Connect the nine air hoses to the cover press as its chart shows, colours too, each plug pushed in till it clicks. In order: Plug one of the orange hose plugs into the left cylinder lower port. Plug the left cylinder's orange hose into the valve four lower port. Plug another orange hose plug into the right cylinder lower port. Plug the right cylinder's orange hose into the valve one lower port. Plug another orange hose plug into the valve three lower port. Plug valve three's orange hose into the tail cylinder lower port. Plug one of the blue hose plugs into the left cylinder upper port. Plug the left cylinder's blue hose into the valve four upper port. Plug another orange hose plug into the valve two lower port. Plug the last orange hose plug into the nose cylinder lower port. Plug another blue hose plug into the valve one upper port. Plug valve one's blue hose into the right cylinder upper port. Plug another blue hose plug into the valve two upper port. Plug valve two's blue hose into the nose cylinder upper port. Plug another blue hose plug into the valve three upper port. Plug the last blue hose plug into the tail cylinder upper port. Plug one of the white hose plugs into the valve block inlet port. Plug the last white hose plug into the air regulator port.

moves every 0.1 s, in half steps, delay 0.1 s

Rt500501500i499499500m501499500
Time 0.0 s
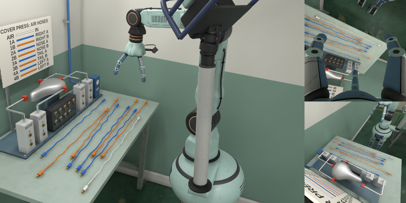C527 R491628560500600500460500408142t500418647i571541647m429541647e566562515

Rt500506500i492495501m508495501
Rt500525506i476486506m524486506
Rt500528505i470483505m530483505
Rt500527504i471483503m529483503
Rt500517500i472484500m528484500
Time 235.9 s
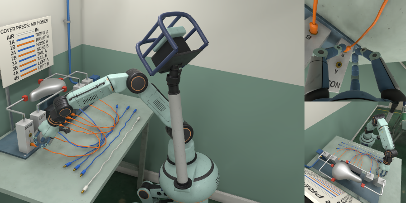C527 R388719533451587503495500400018t500466646i507504647m492504646e495638561

R547482487503466494500
R547486485501466494500
R547492485501466494500
R547496485503466494500
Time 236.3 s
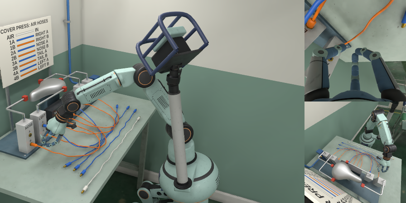C527 R398715530454589492520501402018t500466646i507504647m492504646e502632565

R547500485503464496500
R547504483503464496500
R547506485503466494500
R547510485503466494500
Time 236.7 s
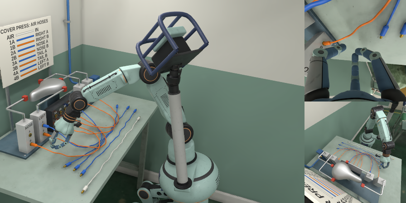C527 R409715526460590483545503411018t500466646i507504647m492504646e508627567

R547512485505466497500
R547516485505466497500
R545518485503466496500
R541522486503466496500
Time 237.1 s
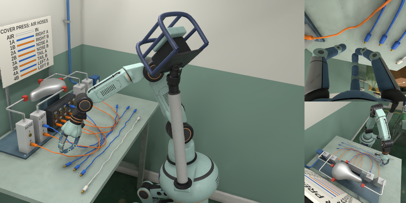C527 R419718523467592476566504425018t500466646i507504647m492504646e512625569

R532522489504470499500
R526520490504478499500
R519516493502486498500
R513512496
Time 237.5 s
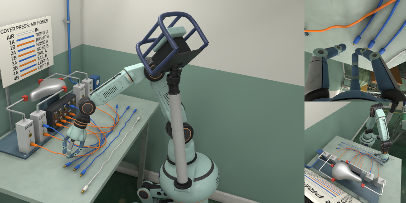C527 R426723521473593473580506440018t500466646i507504647m492504646e513624569

R506506499
hold
hold
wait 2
R500518498
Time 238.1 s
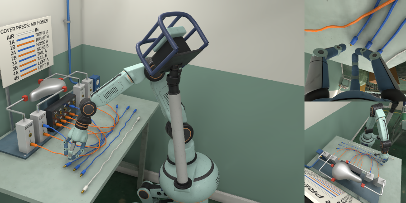C527 R427724520474593473581505441018t500466646i507504647m492504646e514624569

R502534498
R502544498
R502546500498500500500
R500536500
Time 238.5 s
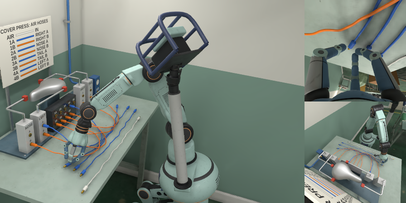C527 R428730520474593473581505441018t500466646i507504647m492504646e511626568

R500526500
R500512500
Ri503502503
Ri506503505
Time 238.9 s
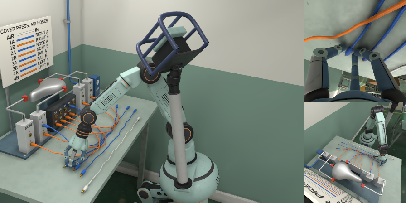C527 R428736520474592472581505441017t500466646i504503644m491504647e509627567

Rt500501501i509505506
Ri512506507
Rt500500501i516508508
Ri518509508
Rt500499500i521510508
Rt500507499i499499500m506498499
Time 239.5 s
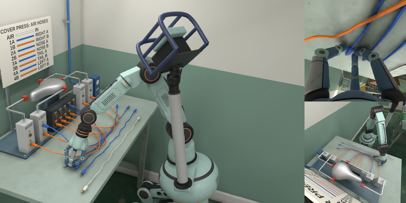C527 R428735520474592472581505441017t500466647i505503646m491504647e509627567

hold
hold
Rt500505500i500500501
Rt500505500
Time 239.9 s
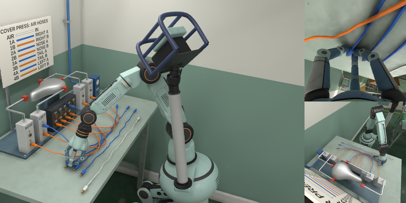C527 R428735520474592472581505441011t500472647i503502645m491503648e509627567

Rt500502500
Rt500510496i490494493m516492490
Rt500519490i478487482m528485478
Rt500527485i471483471m536481467
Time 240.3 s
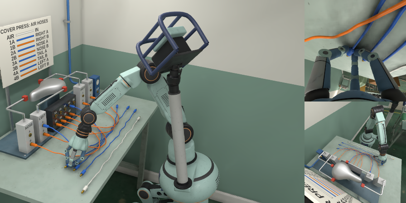C527 R428735520474592472581505441008t500475646i503501645m492502648e509627567

Rt500525487i471484473m535483469
hold
hold
R500490500
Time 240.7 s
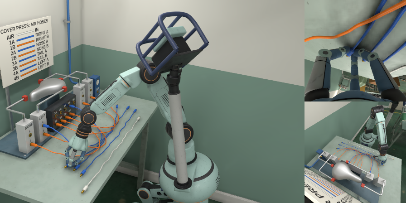C527 R428736520474592472581505441006t500477645i502501644m493501647e509627567

R500474500
R500454500t500522490i474485477m532484473
R504438501t500516493i479489484m526488480
R525424496
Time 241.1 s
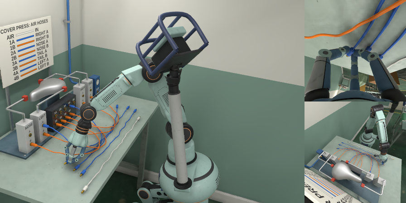C527 R428729520474592472581505441006t500476645i502501644m493501647e511626568

R548418492500502500500
R567422489500510500500t500518492i477488482m528487479
R577430488500518498500t500521490i475486478m531485475
R581438491500524498500t500523488i472485474m533484471
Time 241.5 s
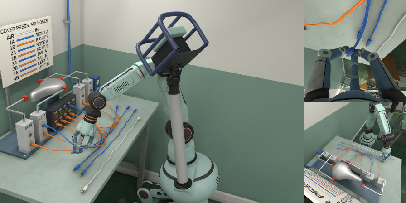C527 R439711518472592473577505437007t500476645i503501645m493501647e525619572

R584442497500528498500t500525488i471484473m534483469
R588446508498528498500
R588452520498528498500
R581458540500528498500
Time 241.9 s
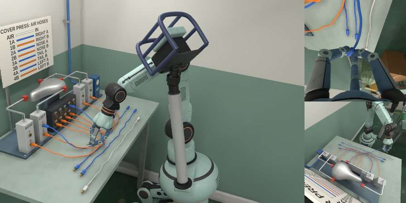C527 R458699519468592479563504422006t500477645i503501645m493501647e542615582

R565464561501528496500t500524487
R541472582499528496500
R517480596498528498500
R496486599500528498500
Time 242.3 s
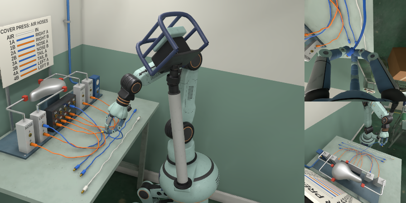C527 R470691535465593485545502411006t500477645i503501645m493501647e559616593

R480490598500528498500
R462492593500528498500
R447494587500528498500
R429498577502530498500
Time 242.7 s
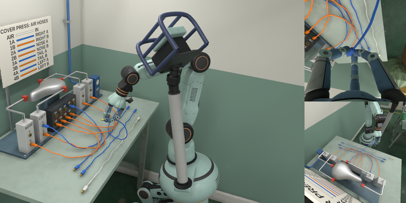C527 R464689555464593491525501403006t500477645i503501645m493501647e568616589

R416502565502530498500
R408504554500530500500
R403506545500528500500
R400510538500528500500
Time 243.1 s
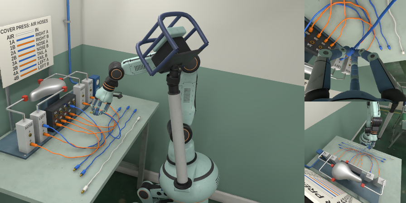C527 R446689569464593499504500400006t500477645i502501645m493501647e555614581

R401518536500528502500
R403526535500530502500
R404534531500530502500
R406546527500528502500
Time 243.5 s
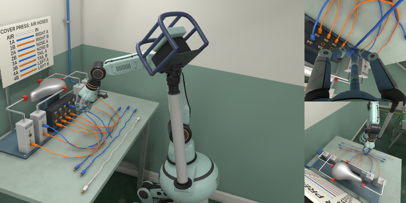C527 R425693576465594506482500402006t500477645i502501645m493501647e534616578

R413552524500524502500
R421558522502514500500
R434560518502504500500
R451554514
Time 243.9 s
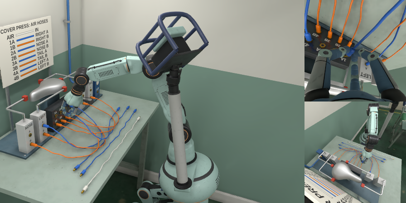C527 R407705581467594511468500405006t500477645i502501645m493501647e514624577

R468542511
R481526505t500521489i474485476m532484472
R489514502500500502500t500516493i479488483m526487480
R496508501
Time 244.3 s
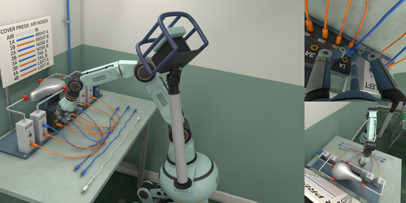C527 R400713583466594511468500405006t500477645i503501645m493501647e505629578

hold
hold
hold
hold
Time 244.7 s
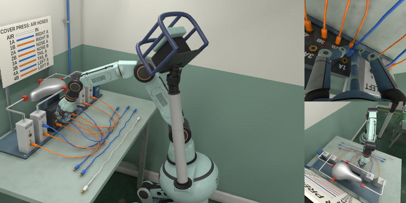C527 R400713583466593511468500405006t500476646i503501645m493501647e505630578

R497490504502498502500
R493482505502494502500
R491486507
R489498504
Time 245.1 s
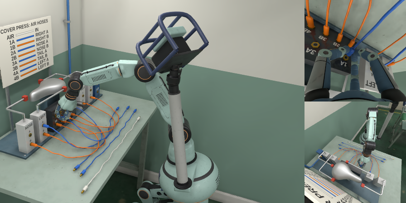C527 R399711584465593511471500404006t500476646i503501645m493501647e505629578

R489502502
R489500502
R489500504
R489502504
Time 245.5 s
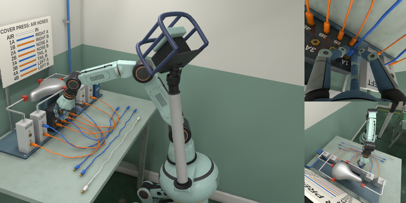C527 R396711585465593511471500404006t500476646i503501645m493501647e503631578

R487502504
R483502505t500520491i476487480m529486477
R483502505t500522489i473485476m531484473
R485502506t500524487i470484472m534483469
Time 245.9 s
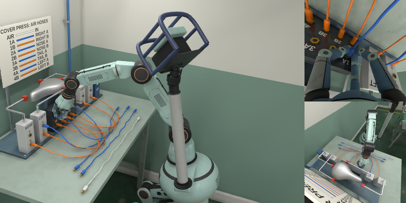C527 R395711585465593511470500404006t500476645i504501645m494501647e501632578

R485502504
hold
R491502503
R494502501
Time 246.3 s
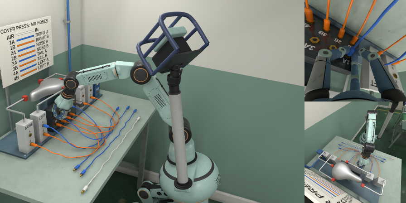C527 R394711586465593511470500405006t500477645i504501645m495501647e500633578

hold
hold
R493502503t500488500i503503502m499503500
Rt500485500
Rt500486499m499503500
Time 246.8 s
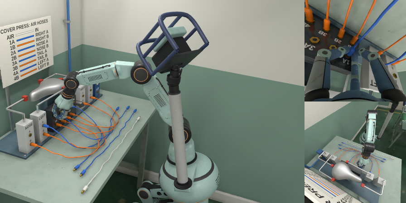C527 R394711585465593511470500404010t500473645i505501646m493502647e501633578

Rt500491500
Rt500502501m498501500
Rt500506501m497500499
hold
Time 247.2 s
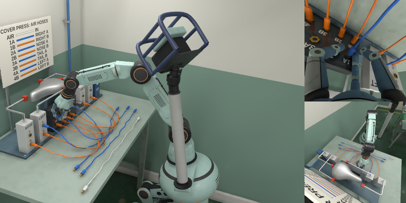C527 R394711586464593511471500404019t500464645i508504647m494504647e501633578

Rt500504500m496500500
Rm495500501
Rm494501503
Rm493501504
hold
R498500500500500500500t500502501i496498499m504498500
R505500497501496504500
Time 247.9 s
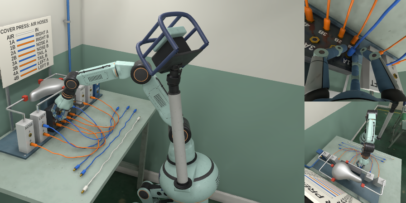C527 R394711586464593511471500404016t500469645i507504647m492504648e501633578

R515500494503490507500t500503501
R525500494502486511500t500504500
R529500495502484512500t500505500i498500499m503499499
R521500497502484512500t500505500
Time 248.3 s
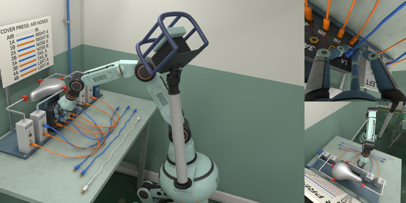C527 R397711585457590509479500402012t500473646i507503647m494503648e506629579

R510500500502486512500t500504500
R504500503501492508500t500505500
Rt500505500
Rt500505500
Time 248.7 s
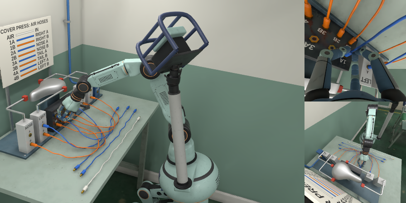C527 R399711585450586506487500401008t500479646i507503647m494503648e512625579

R500500500t500505500
Rt500506498i490496495m510494494
Ri489495495m511494494
R498500502
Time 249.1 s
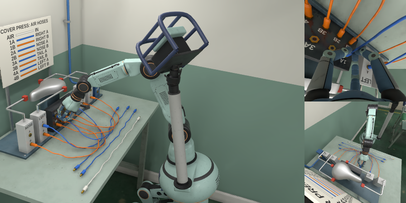C527 R399711585450587506487499401004t500483647i507503647m495503647e512625579

R493500503t500505498
R489500506
R483502507
R481502507i489496494
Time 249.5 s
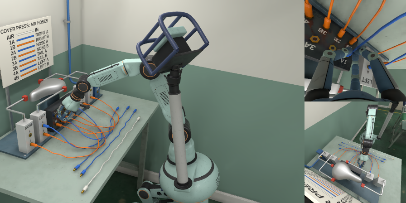C527 R399711585451587506487499401003t500483646i508502648m496503647e511626579

R477500506
R475500506502498502500
R475500506
hold
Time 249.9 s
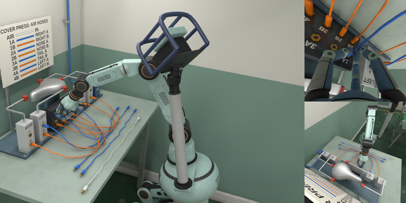C527 R397711586451587507487500401004t500484645i509502649m498505647e510627579

R481502503
hold
hold
R496502499
R507500495
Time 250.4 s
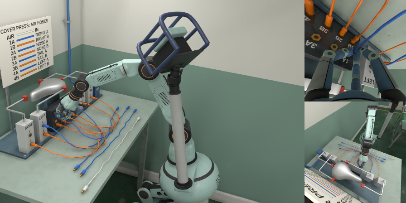C527 R397711586451587507486500401004t500484645i509502649m498505647e509627579

R507502495
hold
Ri488496494m509494495
hold
Rt500490500i499502498m497501499
Rt500477498
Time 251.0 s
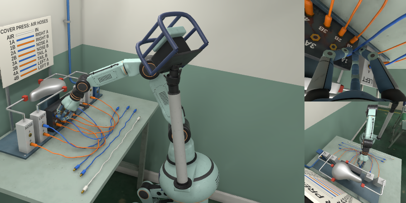C527 R398711586450586506487500401003t500483646i507501648m496503647e511626579

Rt500481496
Rt500483499i499501499m499501500
Rt500497502
Rt500502503
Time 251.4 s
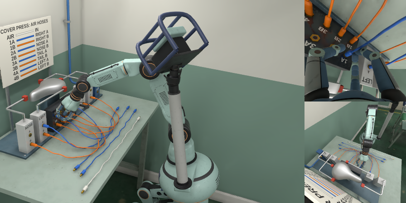C527 R398711585450586506487500401020t500463643i507504647m493504647e511626579

Rt500505502
Rt500504501
hold
hold
